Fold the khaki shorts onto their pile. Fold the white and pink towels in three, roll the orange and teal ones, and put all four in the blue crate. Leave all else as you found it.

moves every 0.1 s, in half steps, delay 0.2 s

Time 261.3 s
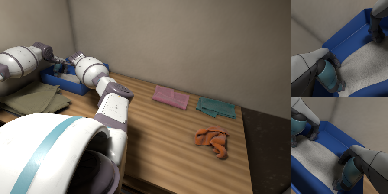C536 R409661511492600503515498599056t522522653i530594653m506603653e480605390 L362661528487599504476500403048t522473652i530407654m506401654e333605391

Rt500501500i500494499m500490500 Lt499503501
Rt499494502i500498501m500493501 Lt499504501m500505501
Rt499493502i500501501 Lm500504501
Rt499494502i500501502m500497501 Lt500503501
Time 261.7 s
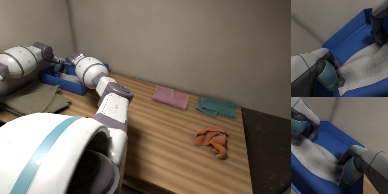C536 R409661511492600503515498599022t523541650i530579652m506588653e480605390 L362661528487599504476500403033t522467652i530416654m506411654e333605391

Rt499496501 Li500500501
Rt499496501
Rm500498501 Li500501501m500501500
hold
Lm500502500
L500502500i500501500
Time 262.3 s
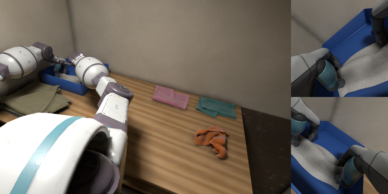C536 R409661510492600503515498599029t522532652i530580654m506584654e480605390 L362661528487599504476500403034t522470653i530416655m506414655e333605391

R500504500t500499501 L500504500
hold
hold
Rm500499500 L500502500
hold
Rm500498500
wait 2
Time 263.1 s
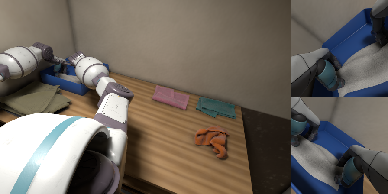C536 R409661510492600503515498599030t522531653i530580654m506583655e480605390 L362661528487599504476500403033t522470653i530417655m506416654e333605391

Ri500500501
hold
hold
Rt500501500i500499500
Rm500498500
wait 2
R500500500t500501500i500499500 L500500500
R500498500 L500496500
R500490500 L500490500
R500482500 L498482501
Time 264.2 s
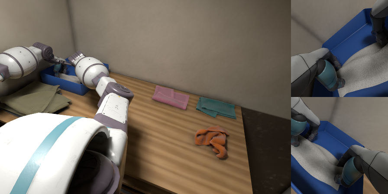C536 R409660510492600503515498599027t522532653i530578655m506581655e480605390 L362661528487599504476500403033t522470653i530417655m506416654e333605391

R500472500t500501500m500499500 L498472501
R500464500i500499500 L500466500
R503458500 L502460499
R506456498503500500500t500501500m500499500 L503456498502500499500t500502500i500495500m500496500
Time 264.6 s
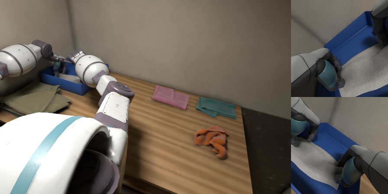C536 R409656510492600503515498599026t522533653i530578655m506580655e481604390 L362657528487599504476500403033t522470653i530417655m506416654e332604391

R509450496 L505450497t500505500i500491500m500492500
R513444494504500499500i500499500e533480506 L508446494504500499500t500509500i500488500m500489500e479482498
R514436492506498498500t499499500i500506500m499504500 L512436496509500499500t500511500i500488500m500489500
R519436492509500499500t499496500i500510500m499507500 L513436494508500497500t500512500i500489500m500489500
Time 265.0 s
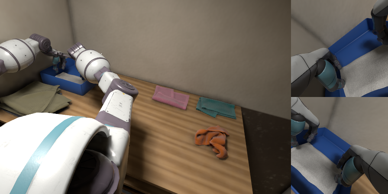C536 R411646510492600505515496599024t522534653i530577655m506579655e484602391 L363647527487599505476502403042t522473653i530411655m506411655e330601391

R519438492507500500500t499492500i500513500m500510500 L514438492508500497500t500511500i500490500m500490500
R520444493506500498500t500490500i500512500m500511500 L513442494508500497500
R515460494504500499500t500489500i500511500m500512500 L508458497
R509476496504500499500t500488500i500511500m500512500 L504476499502500499500
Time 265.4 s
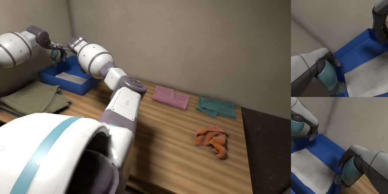C536 R414632508493599511514490598039t521528653i530588655m506587655e492598391 L366633526488599512476508403068t521487653i530398655m506397655e325598390

Rt500488500i500511500m500511500 L504490499
R500498500t500491500i500509500m500508500
hold
hold
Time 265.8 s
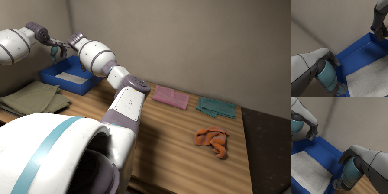C536 R416628508493599514514487598063t521516653i530600655m506600655e496597391 L367629526489599513476510403073t521489653i530396655m506395655e324597389

R497506502497500500500
R493514505493500500500 L500500500
R487526506487500499500
R481536508483500497500e454486508
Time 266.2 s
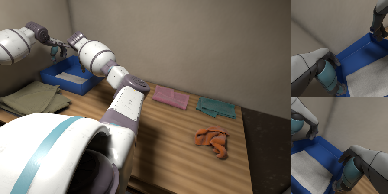C536 R416629508493599512514489598073t521512653i530605655m506604655e495597392 L367628526489599513476510403073t521489653i530396655m506395655e324597389

R478546511482500496500e443484509
R478550511480500497500e435484505
R485554506482500498500e442484504
R492552506484500499500e453480504
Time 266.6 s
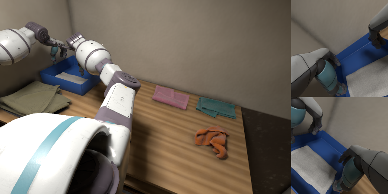C536 R412637509495600500514501599073t521512653i530605655m506605655e486594393 L367629526489599513476510403073t521489653i530396655m506395655e324597389

R498552504487500499500e458480503
R499550506487500499500e455480502
R498544504490500500500e458484500
R500544500493500500500e467492499
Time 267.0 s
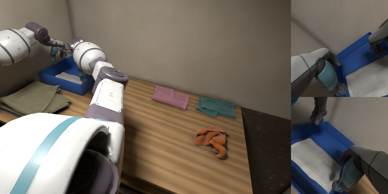C536 R410647510496599489514512598073t521512653i530605655m506605655e474591394 L367629526489599513476510403073t521489653i530396655m506395655e324597389

R501530502e483496500
R501524502e490500500
R502522499e496504501
R500514500e498500501
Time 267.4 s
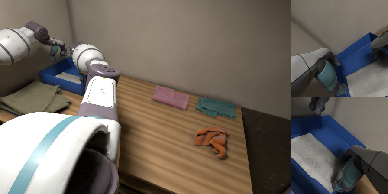C536 R410655510496598483514517597073t521512653i530605655m506605655e467588394 L367628526489599513476510404073t522489653i530396655m506395655e324597389

R502504506e493494500
R503506508e480498499
R506502515e467494499
R506500518
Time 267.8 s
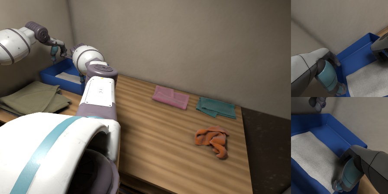C536 R410658510496599483514517598073t521512653i530605655m506605655e466588393 L367628526489599513476510404073t522489653i530396655m506395655e324597389

R506500515
R504498509
R505488507
R501478502503502500500
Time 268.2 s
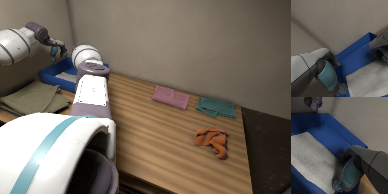C536 R412659514496598483514518597073t521512653i530605655m506605655e458586393 L367629526489599513476510403073t522489653i530396655m506395655e324597389

R503466500506502501500
R506458498507500503500
R507450495510500503500
R507446490511500502500
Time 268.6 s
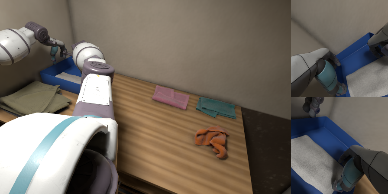C536 R412654514496599486515515598073t521512653i530605655m506605655e462585394 L367629526489599513476510403073t522489653i530396655m506395655e324597389

R508442484514500502500
R512438479517500503500
R515438477517500503500e591482497
R514442478517500503500e577478497
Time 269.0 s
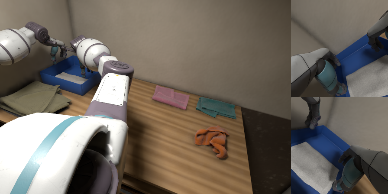C536 R414642512494600496515505599073t521512653i530605655m506605655e480584395 L367629526489599513476510403073t522489653i530396655m506395655e324597389

R510454486511500502500
R505474489506500501500
R502488496503498500500
hold
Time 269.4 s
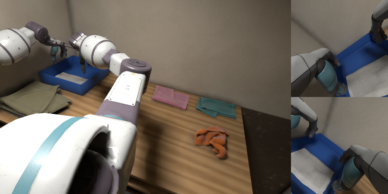C536 R416631509493599507515494599073t521512653i530605655m506605655e497580395 L367629526489599513476510404073t522489653i530396655m506395655e324597389

hold
hold
R497502500 L500492500
R497506500 L499484498502500499500
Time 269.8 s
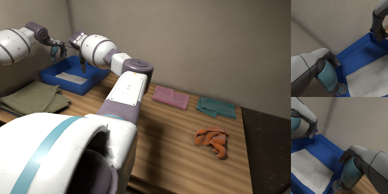C536 R417630508493599508514493599073t521512653i530605655m506605655e499580395 L367629526489599513476510403073t522489653i530396655m506395655e324597389

R494516499500500503500 L499468498
R493522500498500504500 L498458497502500499500
R492530499495500503500 L500448497503500498500
R491532501492500503500 L500448497503500498500e488476501
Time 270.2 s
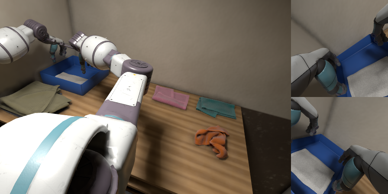C536 R416632508491599508514494599073t521512653i530605655m506605655e498581395 L367624526490599514476511404073t522489653i530396655m506395655e323596389

R491536501491500501500 L500452497503502498500
R491536504491500501500 L499454498503502498500
R491542504488500501500 L500462497502500496500
R492546506486500498500 L503462498503500493500
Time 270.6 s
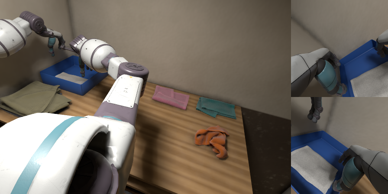C536 R414639508490599502514500599073t521512653i530605655m506605655e494584395 L367613525491598517475514404073t522489653i530396655m506395655e321592389

R492544506483500497500 L504468499503500493500
R492544506483500497500 L504474499502500496500
R493538505486500498500 L502486499
R495532503490500497500 L500494500502500499500
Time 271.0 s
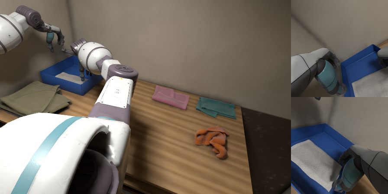C536 R412647509490599492514509599073t521512653i530605655m506605655e484587395 L367607525495598518476516404073t522489653i530396655m506395655e320590389

R498526504493500497500
R498520504495500496500
R500512503
R498506501498500497500
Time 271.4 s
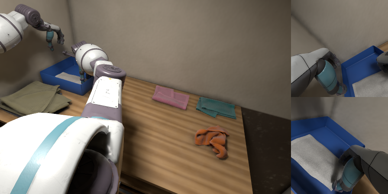C536 R411655509492598483514518597073t521512653i530605655m506605655e473588394 L368605525496598519476518405073t522489653i530396655m506395655e320590389

R503504500499500498500
L502500499
hold
hold
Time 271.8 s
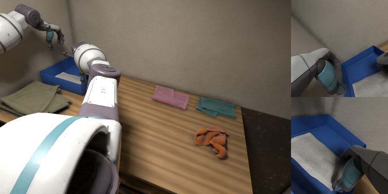C536 R411656510494598481514519597073t521512653i530605655m506605655e468587394 L368605525496598519476518405073t522489653i530396655m506395655e320590389

R500502500
R500506500
R500514500
R500518500
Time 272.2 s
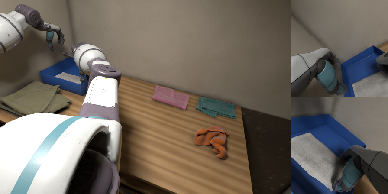C536 R411656510494598481514519597073t521512653i530605655m506605655e469588394 L368605525496598519476518405073t522489653i530396655m506395655e320590389

R500514500
R500508500
hold
Rm500501500
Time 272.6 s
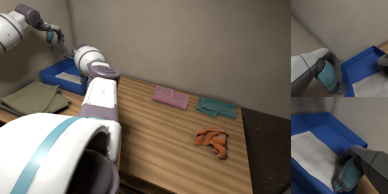C536 R411659510494598482514519597073t521512653i530605655m506604655e468589394 L368605525496598519476518405073t522489653i530396655m506395655e320590389

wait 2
R500504503
R501504504
R502504506m500502500
R504504509
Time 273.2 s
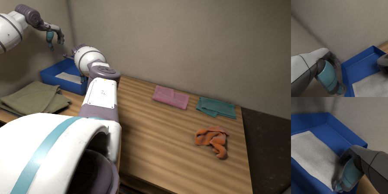C536 R411659510494598482514519597073t521511653i530605655m506604654e467589393 L368605525496598519476518405073t522489653i530396655m506395655e320590389

R506502513
R508502514
R505504511m500503501
R503504508
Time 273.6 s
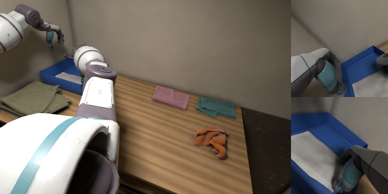C536 R412659511494598482514519597072t521511653i530604655m506604654e464588393 L368605524496598519476518405073t522489653i530396655m506395655e320590389

R502500503
R504496502
R504486502503500500500
R503472500i501501499
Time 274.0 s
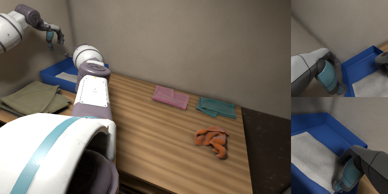C536 R412659513494598482514519597073t521511653i530604655m506605655e459587393 L368605524496598519476518405073t522489653i530396655m506395655e320590389

R505462497504500502500i500501500m500500499e556488510
R503454498507500503500m500499500e557482508
R507450495508500501500i500500501m500498500e565486508
R506448491511500502500i500499500e571488506
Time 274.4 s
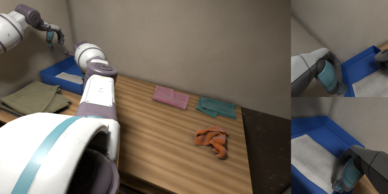C536 R413654513493598484514517598074t521511653i530605654m506607655e467586394 L368605525496598519476518405073t522489653i530396655m506395655e320590389

R509444489516500501500e584488504
R512436489518500502500
R513440484518500502500
R511444485517500500500
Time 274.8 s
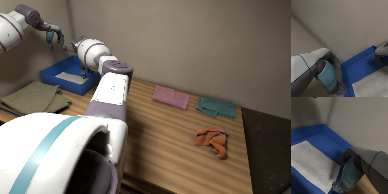C536 R414643512493600493514507599073t521511653i530605655m506605655e482583395 L368605525496598519476518405073t522489653i530396655m506395655e320590389

R509458489513500501500
R505476494507500500500
R502490499503500500500
hold
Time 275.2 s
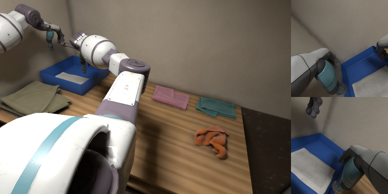C536 R417631510492599507514495599073t521511653i530605655m506605655e496580395 L368604525496598519476518405073t522489653i530396655m506395655e320590389

R500500500
L500500500
B500500499
B501497490
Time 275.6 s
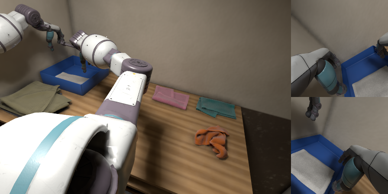C536 R417630510492599508514493599073t521511653i530605655m506605655e498580395 L368605525496598519476518405073t522489653i530396655m506395655e320590389

B502491473
B502485455
B503481443
B503478437
